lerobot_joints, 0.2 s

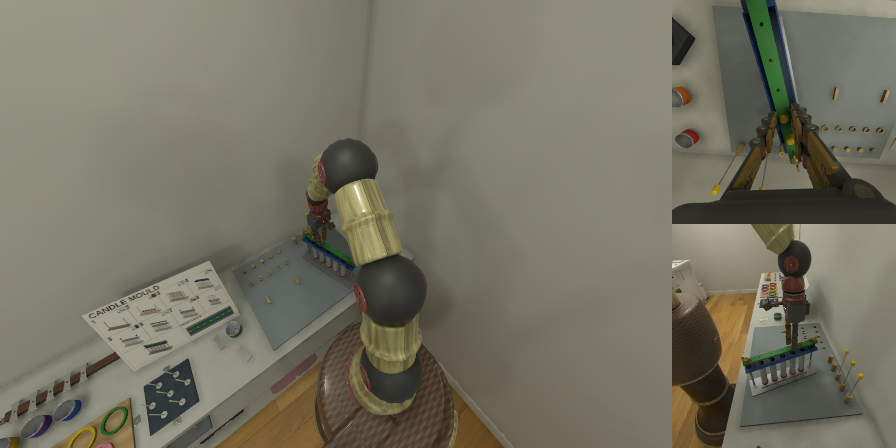R joints 18 22 32 88 0 37 -24, 581 -177 220, 0 0 -100, -11 99 0, 24. Torso joints 429. Base. Camera 42 142 1057, 52 -39 -76, -60 -80 0
{"j1.pos": 18.0, "j2.pos": 22.1, "j3.pos": 32.3, "j4.pos": 88.2, "j5.pos": 0.1, "j6.pos": 37.4, "j7.pos": -24.3, "grip.pos": 18, "t1.pos": 428.7, "forward.pos": 0.0, "left.pos": 0.0, "turn_left.pos": 0.0}

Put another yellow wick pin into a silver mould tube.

{"j1.pos": 18.0, "j2.pos": 20.8, "j3.pos": 31.7, "j4.pos": 88.6, "j5.pos": 0.1, "j6.pos": 38.9, "j7.pos": -24.3, "grip.pos": 18, "t1.pos": 428.7, "forward.pos": -0.1, "left.pos": -0.1, "turn_left.pos": 0.0}
